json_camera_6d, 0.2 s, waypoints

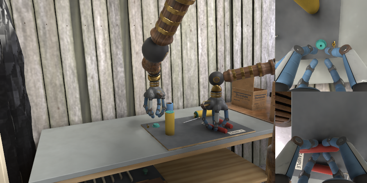R 450 205 1214, 4 98 20, 21 -20 96, 31, tips 0 -26 177, 23 -6 176, -4 24 176, -25 6 177. L 110 143 1313, 4 98 19, -49 19 -85, 38, tips 0 29 179, 29 0 179, 0 -29 178, -29 0 178. Base. Camera 491, -4 -98 -20
{"right": {"position": [0.450, 0.205, 1.214], "rotation": [-0.976, -0.002, 0.216, 0.213, -0.200, 0.956], "gripper": 0.031, "thumb": [0.000, -0.026, 0.177], "index": [0.023, -0.006, 0.176], "middle": [-0.004, 0.024, 0.176], "ring": [-0.025, 0.006, 0.177]}, "left": {"position": [0.110, 0.143, 1.313], "rotation": [0.869, 0.063, -0.490, -0.493, 0.189, -0.849], "gripper": 0.038, "thumb": [0.000, 0.029, 0.179], "index": [0.029, 0.000, 0.179], "middle": [0.000, -0.029, 0.178], "ring": [-0.029, 0.000, 0.178]}, "base": [0.000, 0.000, 0.000]}

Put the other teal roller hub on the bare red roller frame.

{"right": {"position": [0.450, 0.205, 1.213], "rotation": [-0.975, 0.002, 0.220, 0.216, -0.194, 0.957], "gripper": 0.016, "thumb": [0.000, -0.010, 0.168], "index": [0.002, 0.005, 0.164], "middle": [0.002, 0.003, 0.164], "ring": [0.000, -0.007, 0.163]}, "left": {"position": [0.116, 0.192, 1.307], "rotation": [0.869, 0.063, -0.491, -0.493, 0.189, -0.849], "gripper": 0.038, "thumb": [0.000, 0.029, 0.179], "index": [0.029, 0.000, 0.179], "middle": [0.000, -0.029, 0.179], "ring": [-0.029, 0.000, 0.178]}, "base": [0.000, -0.001, 0.000]}
